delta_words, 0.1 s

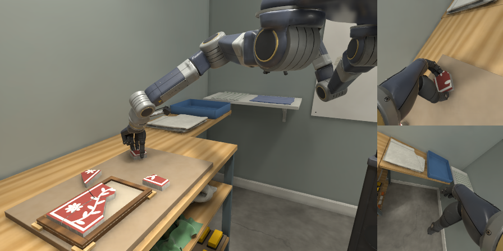R 425 76 1153, 0 100 0, -54 0 84, 96, tips 15 -12 123, 21 106 124, 4 106 125, -13 107 122, -28 104 102. L -197 354 824, 0 100 0, 54 0 -84, 53, tips 15 -12 124, 24 -80 125, 6 -79 125, -9 -40 59, -21 -40 53. Base. Camera 1253, 0 29 96, 100 0 0

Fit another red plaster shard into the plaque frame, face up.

R right 0 tipaway 0 L right 1 up 13 near 2 ccw 1 close 15t501482498i500509499m500509498r500499498l500500499 B500500500
